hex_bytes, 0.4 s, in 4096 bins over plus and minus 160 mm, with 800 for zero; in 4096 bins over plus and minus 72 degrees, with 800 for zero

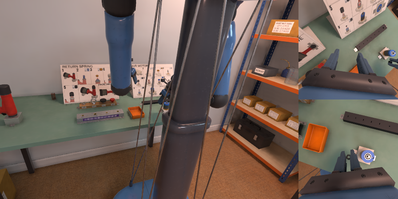R 125 506 1026, -34 89 30, 67 0 74, 16. L -99 402 1132, 22 87 45, 90 0 -44, 56. Base. Camera 603, 3 43 90, 100 -8 0

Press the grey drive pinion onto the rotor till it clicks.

7B78E374A7C7807882FFF80080080080080080067E800800800
